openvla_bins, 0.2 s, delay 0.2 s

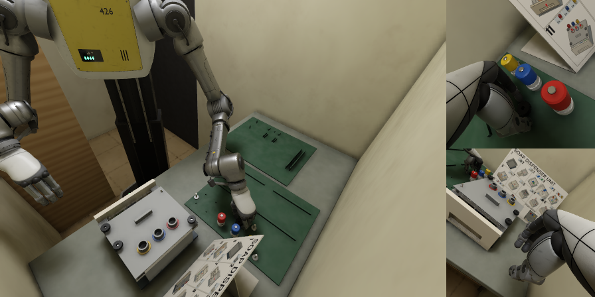R -508 129 613, 1 77 64, 81 36 -46, 33, tips 15 26 135, 25 75 135, 6 76 135, -11 76 131. L 62 278 785, -6 74 67, -51 -60 61, 19, tips 15 -26 134, 16 -75 135, 7 -47 80, -11 -44 71. Base. Camera 752, 6 -74 -67

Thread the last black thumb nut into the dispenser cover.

128 128 128 128 128 128 82 128 128 128 128 128 128 128 128 128 128 128 128 128 128 128 128 128 128 33 128 128 128 128 128 128 128 128 128 128 128 128 128 128 128
